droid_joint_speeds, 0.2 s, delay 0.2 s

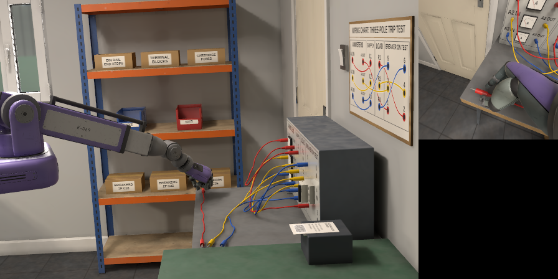R joints -14 69 76 2 -24 43, 692 193 825, 14 48 -86, 94 -34 -4, 4, tips 15 31 122, 15 64 122, 6 36 87, -9 32 78, -18 32 70. Torso joints 697. Base. Camera 26 -1797 1391, 33 93 -18, 94 -34 -5

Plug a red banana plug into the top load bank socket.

[0.00, -0.01, 0.005, 0.00, 0.01, 0.00, 0.98, -0.003, -0.038, 0.015, -0.002, 0.035, 0.012, 0.000, 0.013, 0.018, 0.000, 0.004, 0.021, -0.003, -0.001, 0.015, 0.000, 0.000, 0.000, 0.00]
